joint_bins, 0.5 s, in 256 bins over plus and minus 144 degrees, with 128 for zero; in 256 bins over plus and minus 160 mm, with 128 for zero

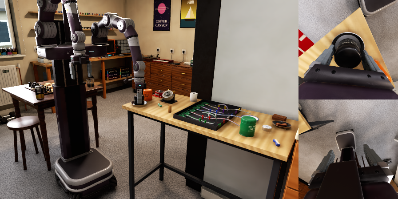R joints -18 18 36 114 0 12 18, 336 -98 217, 0 0 -100, 0 -100 0, 94. L joints 5 66 25 70 0 19 50, 485 224 39, 0 0 -100, -82 58 0, 84. Torso joints 898. Base. Camera 1581 -633 486, -72 62 -31, 65 76 1

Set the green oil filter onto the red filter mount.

128 128 128 128 128 128 128 255 128 124 128 131 128 129 128 227 128 128 128 128
